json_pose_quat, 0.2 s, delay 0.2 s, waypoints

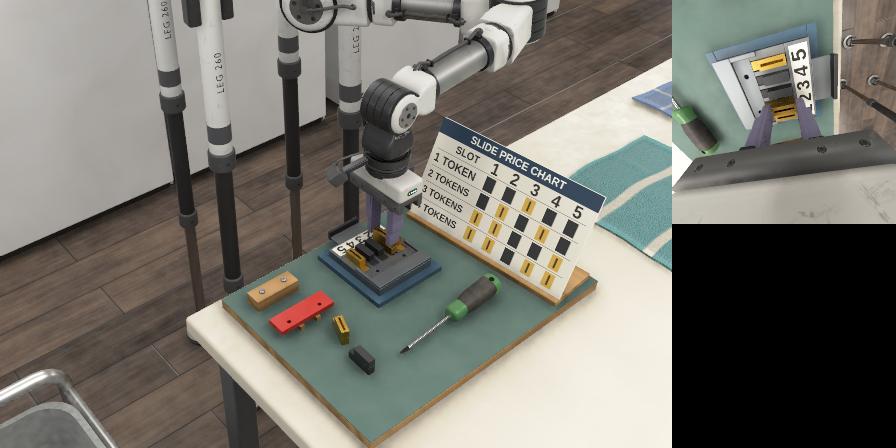R 647 -120 70, 0 -1 -100, -99 -14 0, 33. Camera 1483 -721 915, -66 41 -63, 52 85 0
{"arm": {"position": [0.647, -0.120, 0.070], "rotation": [0.003, 0.756, -0.655, 0.001], "gripper": 0.033}}

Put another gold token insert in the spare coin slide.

{"arm": {"position": [0.646, -0.119, 0.048], "rotation": [0.001, 0.759, -0.651, -0.001], "gripper": 0.000}}
